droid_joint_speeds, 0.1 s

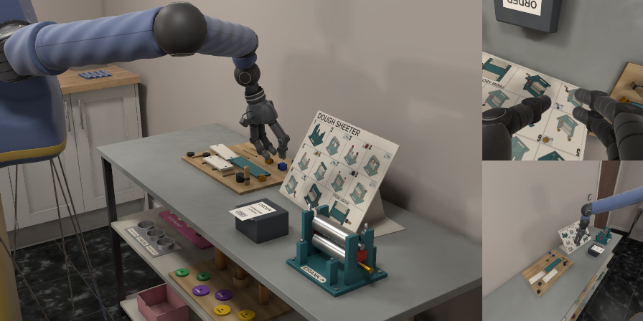R joints 106 50 -113 113 -69 -11 37, 784 -312 185, 31 -3 -95, -38 91 -15, 33, tips 0 -28 176, 15 27 178, -15 26 178. Torso joints 749. Base. Camera 195 -2004 812, 26 90 -34, 96 -28 -3

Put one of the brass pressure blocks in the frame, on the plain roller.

[-0.14, -0.27, 0.08, -0.17, 0.10, 0.25, 0.74, 0.78, 0.000, 0.000, 0.000, 0.000, 0.000, 0.000, 0.000, 0.000, 0.000, -0.009, 0.000, 0.000, 0.00]
